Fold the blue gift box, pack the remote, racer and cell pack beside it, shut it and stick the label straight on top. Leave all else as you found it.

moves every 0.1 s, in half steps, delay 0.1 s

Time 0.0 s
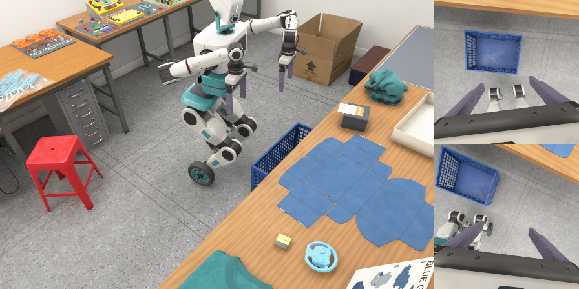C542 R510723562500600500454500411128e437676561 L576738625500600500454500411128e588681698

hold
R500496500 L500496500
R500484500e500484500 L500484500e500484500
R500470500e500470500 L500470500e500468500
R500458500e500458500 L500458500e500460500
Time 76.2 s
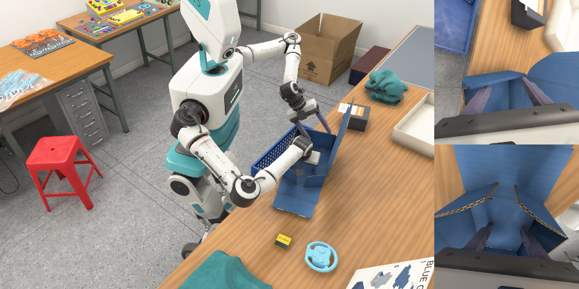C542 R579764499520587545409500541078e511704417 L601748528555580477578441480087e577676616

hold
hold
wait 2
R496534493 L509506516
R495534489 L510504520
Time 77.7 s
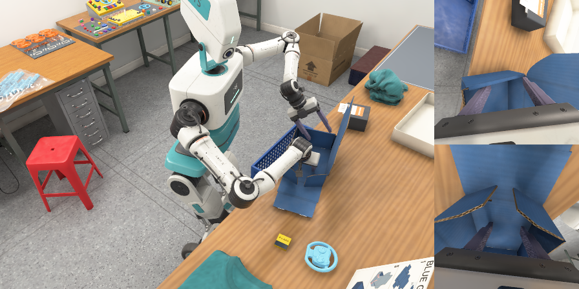C542 R579764498521586546409500542077e510705416 L602747530554580476579441481091e576676618

R489548476 L511508495525512491500
R487550477 L510512491521512492500
R487552477 L510522491512508492500
L507532494507504496500
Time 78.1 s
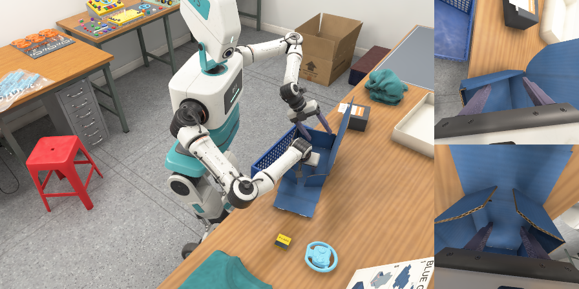C542 R579764498522585547409500542077e509705416 L602747528556581482574441468090e579675611

L503538497
L503538497
L505524503
L507510510
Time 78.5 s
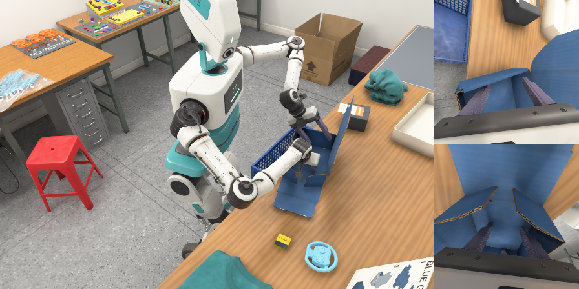C542 R579764498522585547409500542077e509705416 L602754526557580482573441465090e580678608

L509502516
L509502518
L511500518
L512498520
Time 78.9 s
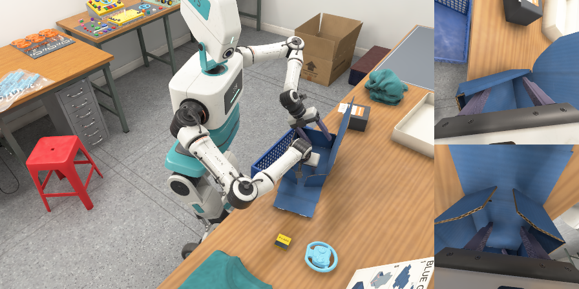C542 R579764498522585548409500542077e509705416 L603755527557580482573440466090e579679610

L512496522
L512494520
L511494518
hold
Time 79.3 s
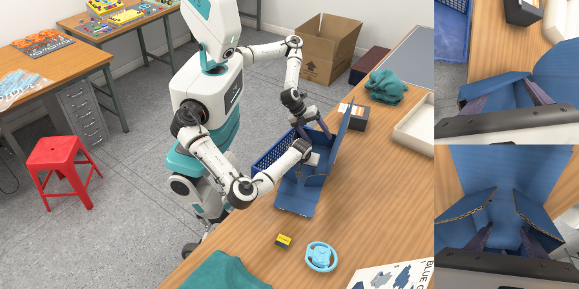C542 R579764498522585548409500542077e509705416 L603754529557580480573440466090e578678613

L511504518
R487552475
L513502517
L511492516e503486495
L510480514508496498500e501476498
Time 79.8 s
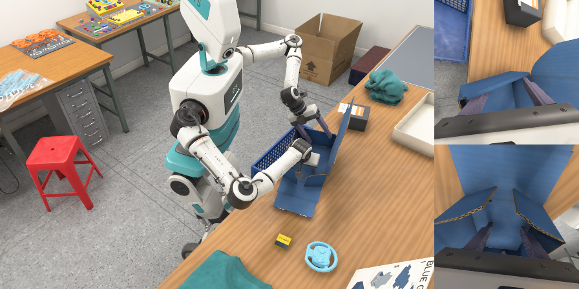C542 R579764498522585548409500542077e509705416 L603753529556580480573440466090e578678613

Re502502501 L507478519500490500500e496486509
L506492523493484504500
L506506523491484505500
L504516522497488503500
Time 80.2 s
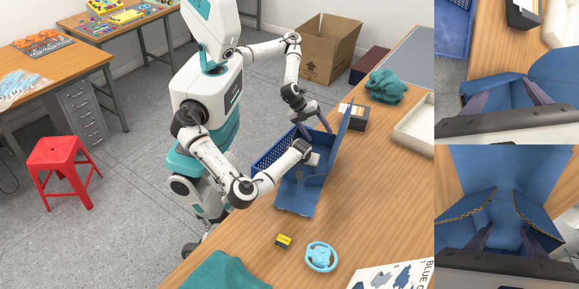C542 R579764498522585548409500541077e509705415 L603749530556580480575440472090e577676616

L503528518502494501500
L502538516
L504538515
L504544515
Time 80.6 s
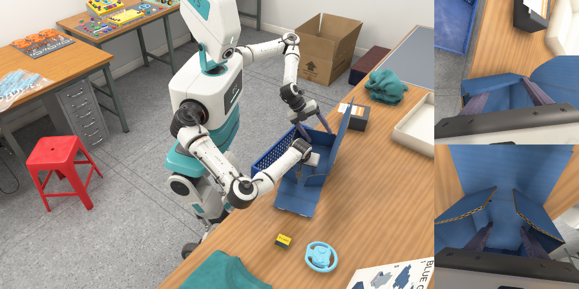C542 R579764498522585548409500541077e509705415 L603751531557579477577439482090e576678618

L504544515
L504542515508498508497
L504542515
hold
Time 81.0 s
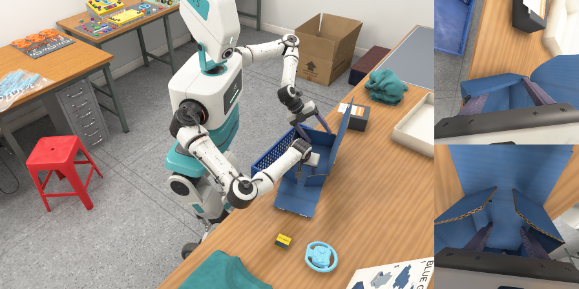C542 R579764498522585548409500542077e509705416 L603751531560577477575436482092e576680617

hold
hold
hold
hold
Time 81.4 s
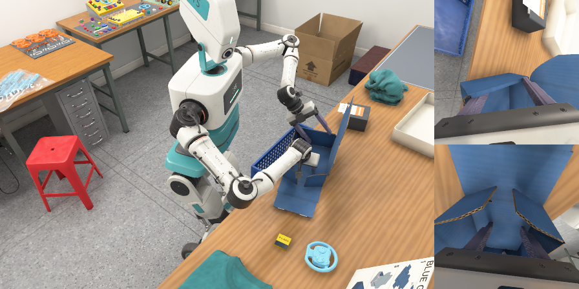C542 R579764498522585548409500542077e509705415 L603752531560576477574436482093e576680617

R493514483485500506507 L497514503507500519484
R497476488483500505500 L489494491505502526500
R501436483481500499500 L477500484503510534500
R504408476482498495515 L467510478498516538500
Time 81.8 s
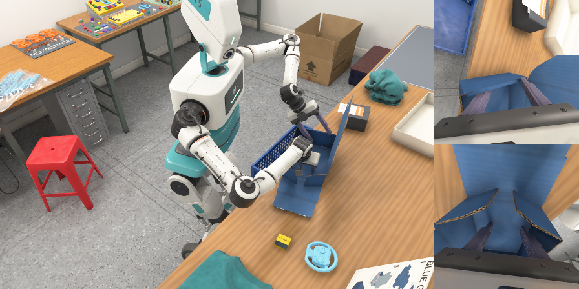C542 R578762497520588543409500542078e511703416 L603750530555580477578441482079e576678617

R500414463484498494500 L469516479495516541500
R496430455486500496500 L469524479493516541500
R485452440491500498500 L464534477491516542500
R475476426494498502500 L461548480494516545500e505510495
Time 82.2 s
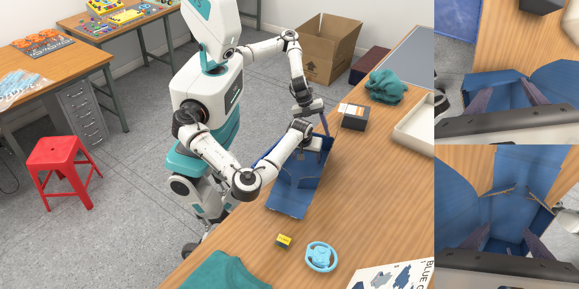C542 R578743490524591533409509541093e512691413 L599748525533589468588459475080e575675620

R469492417 L457560479495518547507e508518485
R468502415500500500500 L450574479498520552500e514526475
R472522429 L445586482502522558500
R509504504 L506506498501500502510
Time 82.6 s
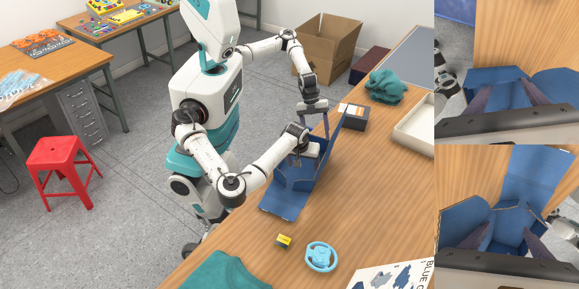C542 R571739473525592530409511540093e499688403 L596747520514589456591471471082e574675622

L510508507507496494500
L512506497504502505490
L494508500505504511500
R501500502 L496502501
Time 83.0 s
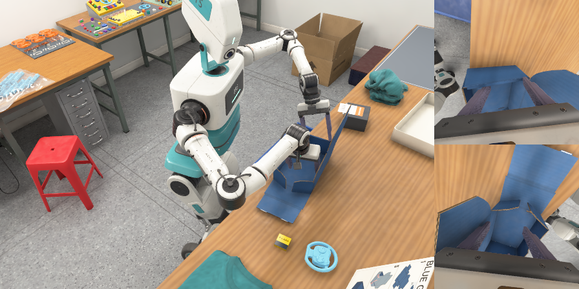C542 R572740473524592530409510540093e500689404 L597747519515588455591470471091e573675623

hold
R499502502 L497506503501500504495
R476500494500502500500 L489496497501502504500
R446498484500506500500 L476488488502506508500
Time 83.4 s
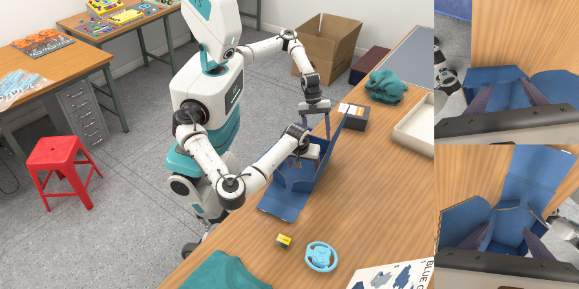C542 R572739474524592530409511540093e500688404 L597746519513588455591472471078e574674622

R431498461500512500500 L458488470502512514500
R435504439500518500500 L446498457502518522500
R452522441501516502500 L447526461503522526500
R467542457501512502500 L458550470503522526500
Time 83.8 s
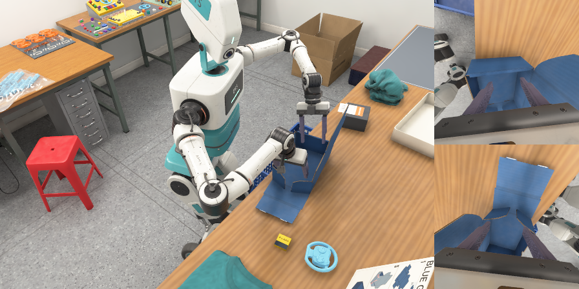C542 R560739467527592528412511546093e485687397 L591744515503590456591479465077e576674617

R481566478 L470562481503520524500
R493582491 L478564488503518520500
R499562498 L485556492502512514500
L493544496
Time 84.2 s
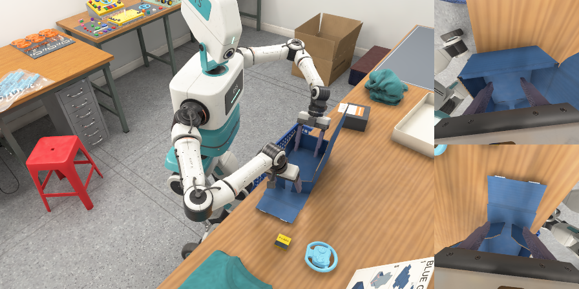C542 R554752459528592527416510553093e476691396 L582757509477589460586499448077e580682607

L498536501500502500500
R501500502 L500534500
R511502518e522498504 L500524500500500500500
R524506535
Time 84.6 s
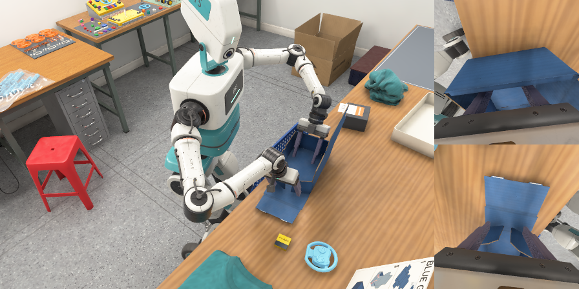C542 R554755460528592527416511553093e476692396 L581764508474588461584501446076e580686605

R531506543
R531504543
R528502542
R527502538
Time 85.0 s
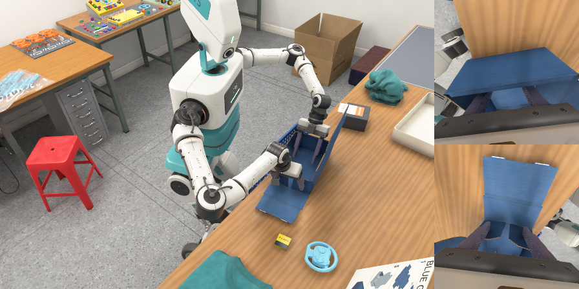C542 R559756468528592527416510553093e486694399 L581764508474588460584500446076e580686605

R527502536
R524500535
R507500509
R484498471
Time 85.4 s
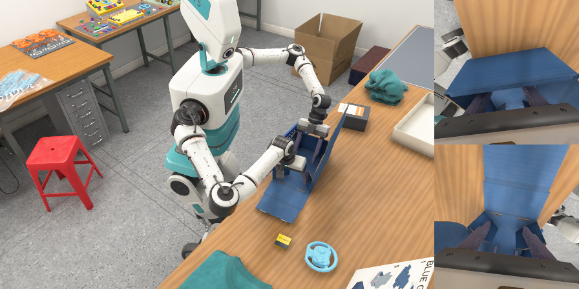C542 R564756475528592526416510553093e495696403 L581764508474588460584500446076e580686605

R471498450
R468498447
R472498452
R476498457
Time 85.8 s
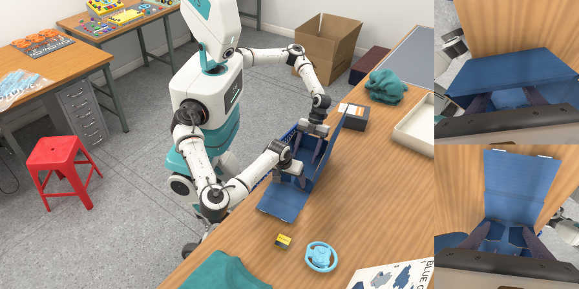C542 R559755468528592527416511553093e485694399 L581764508474588460584500446076e580686605

R481500468
R490502480
R498502492
R501502498
